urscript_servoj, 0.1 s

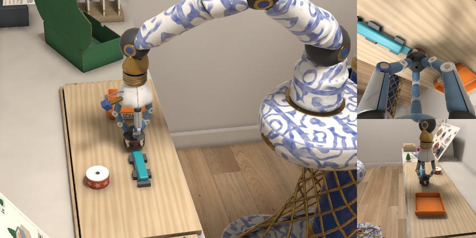R joints -13 46 -41 98 38 51 59, 530 -134 76, 0 0 -100, -23 -97 0, 24, tips 0 -19 146, 18 10 146, -17 9 146. Torso joints 538. Base. Camera 1024 992 1019, -39 -70 -59, -89 45 5
servoj([-0.2307, 0.8095, -0.7161, 1.7038, 0.6614, 0.8861, 1.0316])
rq_move(213)
set_thumb([0.000, -0.019, 0.146])
set_index([0.018, 0.010, 0.146])
set_middle([-0.017, 0.009, 0.146])
set_torso([0.538])
set_base([0.000, 0.000, 0.0000])

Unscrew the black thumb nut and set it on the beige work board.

servoj([-0.1445, 0.7652, -0.5891, 1.7021, 0.5415, 0.8426, 0.5749])
rq_move(240)
set_thumb([0.000, -0.008, 0.141])
set_index([0.003, 0.001, 0.139])
set_middle([-0.001, 0.001, 0.137])
set_base([0.000, 0.000, 0.0001])
